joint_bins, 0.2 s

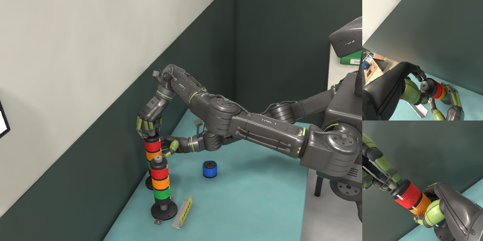R joints 58 -9 -69 47 -27 -20 162, 665 217 937, 34 92 -20, 94 -34 0, 50, tips 16 15 124, 21 79 126, 4 80 126, -12 79 122, -28 88 110. L joints 102 14 -101 48 67 -96 95, 665 220 1042, 1 0 -100, -42 -91 -1, 34, tips 15 -22 124, 24 -71 125, 7 -71 125, -10 -40 66, -21 -39 59. Torso joints 402. Base. Camera -76 1110 1798, 48 -70 -53, -85 -53 -6

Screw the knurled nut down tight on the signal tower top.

128 128 128 128 128 128 128 92 128 128 128 128 128 128 128 128 128 128 128 128 128 128 128 127 125 128 123 128 125 131 90 128 128 128 128 128 128 128 128 128 128 128 128 128 128 128 128 128 128 128
